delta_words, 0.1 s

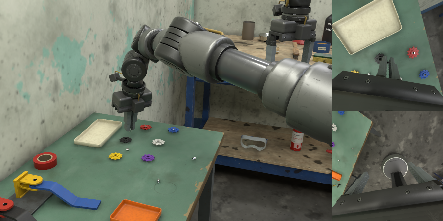R 320 257 918, 0 100 0, 90 0 44, 110. L -106 480 1018, -12 98 17, 83 0 56, 7. Camera 523, 0 39 92, 100 -1 0

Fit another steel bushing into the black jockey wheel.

R right 0 L left 12 down 2 near 12 tipaway 0 close 1
